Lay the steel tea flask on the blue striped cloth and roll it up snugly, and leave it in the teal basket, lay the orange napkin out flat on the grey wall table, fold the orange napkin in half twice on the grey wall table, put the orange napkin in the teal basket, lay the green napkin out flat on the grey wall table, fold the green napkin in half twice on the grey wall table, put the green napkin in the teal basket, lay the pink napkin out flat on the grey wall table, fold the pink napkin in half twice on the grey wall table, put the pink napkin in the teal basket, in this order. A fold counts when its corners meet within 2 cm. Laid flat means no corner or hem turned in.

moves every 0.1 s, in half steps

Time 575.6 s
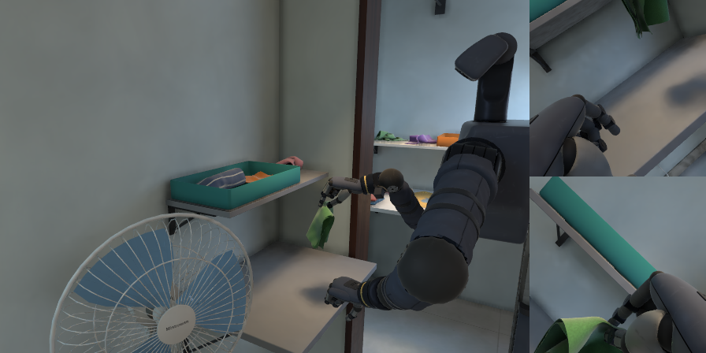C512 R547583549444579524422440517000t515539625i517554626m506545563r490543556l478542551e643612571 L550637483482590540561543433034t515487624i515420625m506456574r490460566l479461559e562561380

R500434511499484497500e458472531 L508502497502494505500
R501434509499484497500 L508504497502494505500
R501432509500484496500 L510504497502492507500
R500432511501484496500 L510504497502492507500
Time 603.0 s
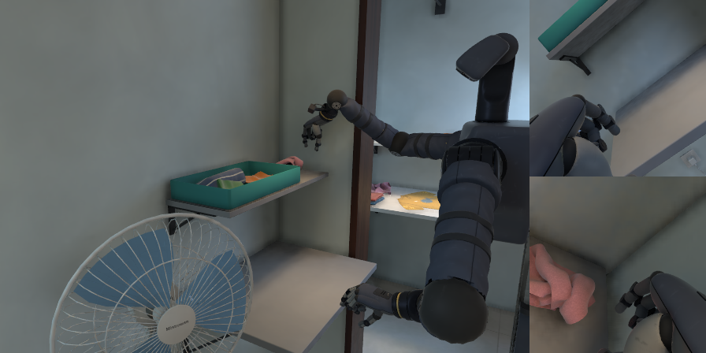C512 R545548630498599515443487581030t515516624i515578625m507544574r490541566l478539559e629545616 L558639480453581536564559451034t515487624i515420625m506456574r490460566l479461559e572579383

R488512536503506499500
R491510524
R495504513
hold
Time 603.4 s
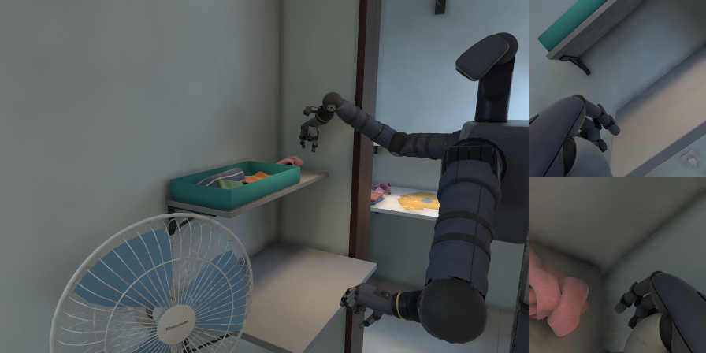C512 R543550635498599515445486582030t515516624i515578625m507544574r490541566l478539559e628545615 L558640480453581536564559451034t515487624i515420625m506456574r490460566l479461559e572579383

hold
hold
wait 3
R499498497
hold
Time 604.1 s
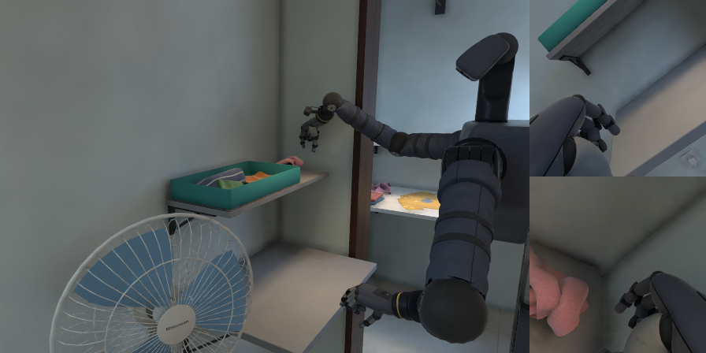C512 R543550635498599516445486582030t515516624i515578625m507544574r490541566l478539559e628545615 L558640480453581536564559451034t515487624i515420625m506456574r490460566l479461559e572579383

hold
hold
Re497510497
Re487528489
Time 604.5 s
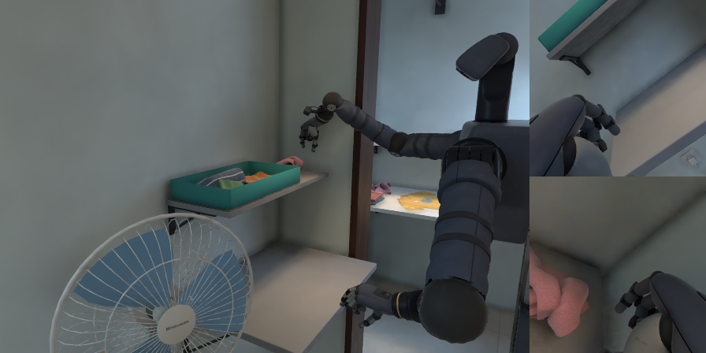C512 R543549635498599516445486582030t515516624i515578625m507544574r490541566l478539559e627545615 L558640480453581536564559451034t515487624i515420625m506456574r490460566l479461559e572579383

Re475536482
Re472538478
Re470542473
Re470538471
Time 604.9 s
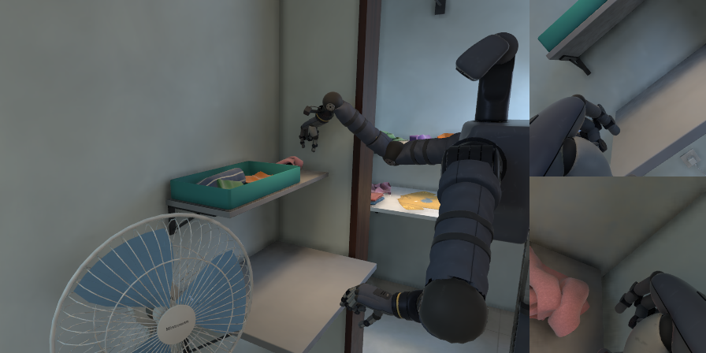C512 R543549635498599515445486582030t515516624i515578625m507544574r490541566l478539559e622554610 L558640480453581536564559451034t515487624i515420625m506456574r490460566l479461559e572579383

Re471536469
Re475524475
hold
hold
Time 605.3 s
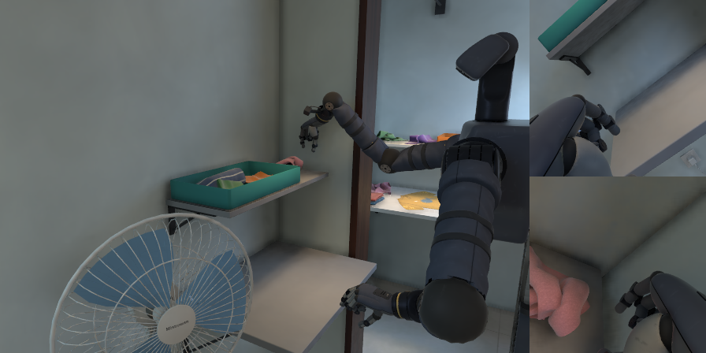C512 R543549634498599515445486582030t515516624i515578625m507544574r490541566l478539559e617559605 L558640480453581536564559451034t515487624i515420625m506456574r490460566l479461559e572579383

R501502503
R496502505500498496500
R490506509499494491500
R482512514499490487500
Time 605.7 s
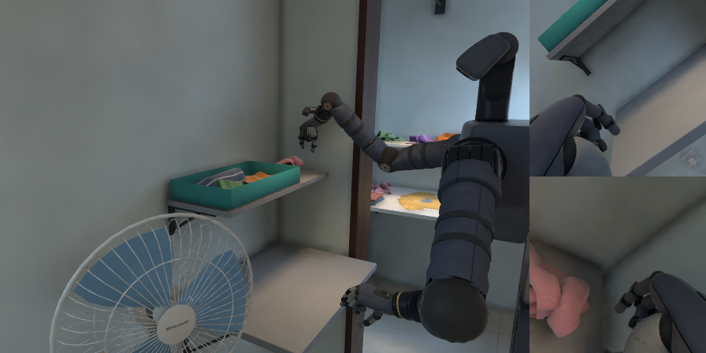C512 R542550636501599515443488581030t515516624i515578625m507544574r490541566l478539559e616558605 L558640480453581536564559451034t515487624i515420625m506456574r490460566l479461559e572579383

R478518517498486482500
R480520518499484480500
R483522517499486480500
R485528516497488480500
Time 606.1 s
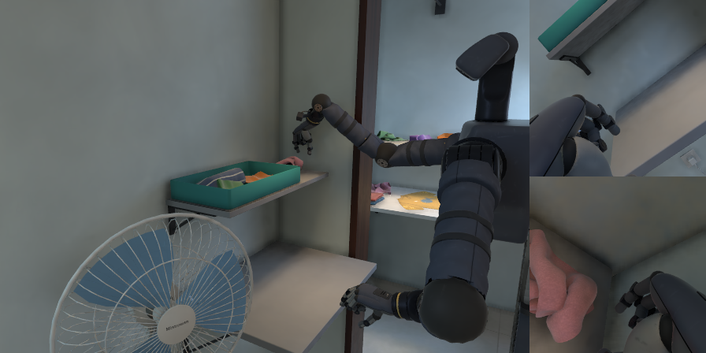C512 R538555640515598515433499574030t515516624i515578625m507544574r490541566l478539559e613553604 L558640480453581536564559451034t515487624i515420625m506456574r490460566l479461559e572579383

R487530512496490481500
R491524507497494486500
R494518504497496490500
R497510501498496495500
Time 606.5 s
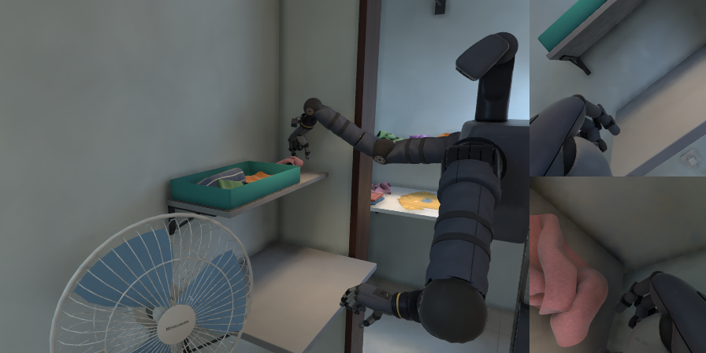C512 R536560641526596513430509570030t515516624i515578625m507544574r490541566l478539559e610550602 L558640480453581536564559451034t515487624i515420625m506456574r490460566l479461559e572579383

hold
hold
hold
hold
R500502500
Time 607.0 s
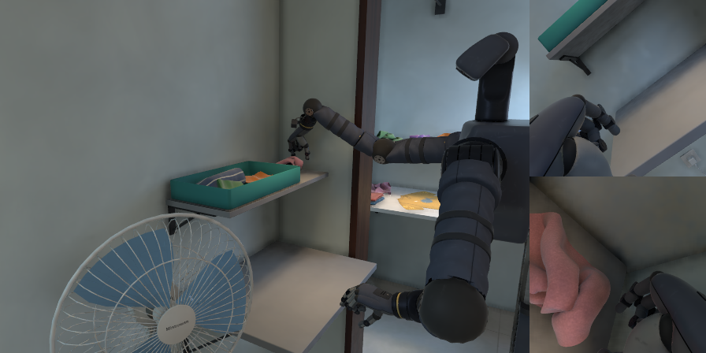C512 R536561641526596513429510570030t515516624i515578625m507544574r490541566l478539559e609549601 L558640480453581536564559451034t515487624i515420625m506456574r490460566l479461559e572579383

R500506500
R499510502
R499512502
R500512500
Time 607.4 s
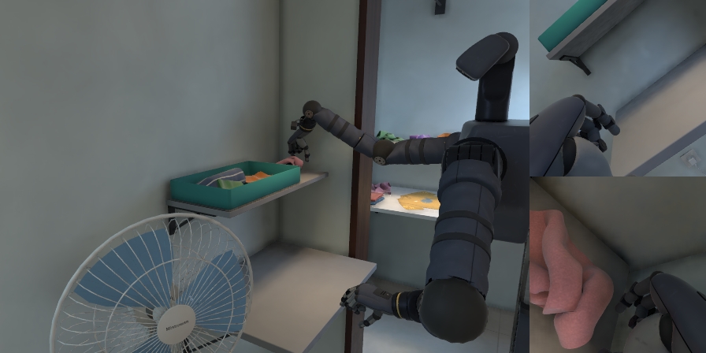C512 R536563642526596513429510570030t515516624i515578625m507544574r490541566l478539559e610551601 L558640480453581536564559451034t515487624i515420625m506456574r490460566l479461559e572579383

R501512498
R501512498
R500510500
R500510500501500498500
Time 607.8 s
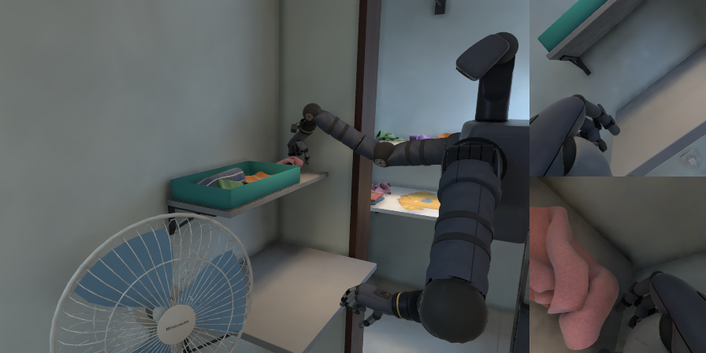C512 R536565642526596513429510570030t515516624i515578625m507544574r490541566l478539559e610552602 L558640480453581536564559451034t515487624i515420625m506456574r490460566l479461559e572579383

R500512500
R500512500
R500512500
R501510498
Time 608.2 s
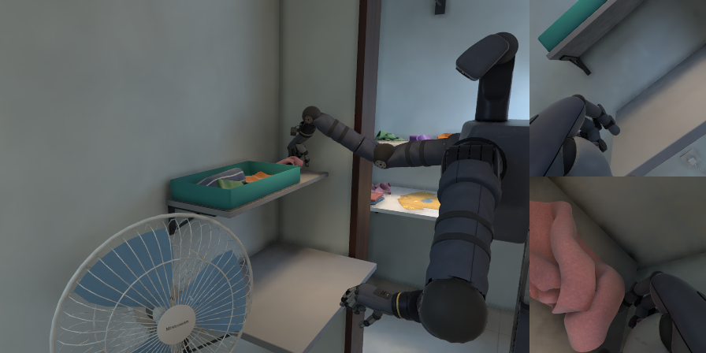C512 R536568641527595513429510570030t515516624i515578625m507544574r490541566l478539559e610554601 L558640480453581536564559451034t515487624i515420625m506456574r490460566l479461559e572579383

R500508496
R498506495
R497508492
R497508492
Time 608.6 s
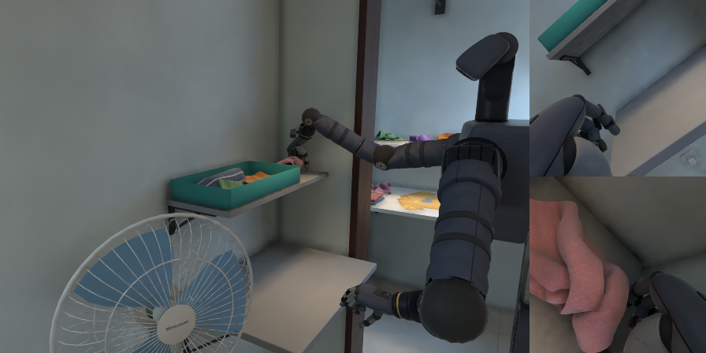C512 R536570640527595513429510570030t515516624i515578625m507544574r490541566l478539559e610555601 L558640480453581536564559451034t515487624i515420625m506456574r490460566l479461559e572579383

R498508495
R499506497
R500506500
hold
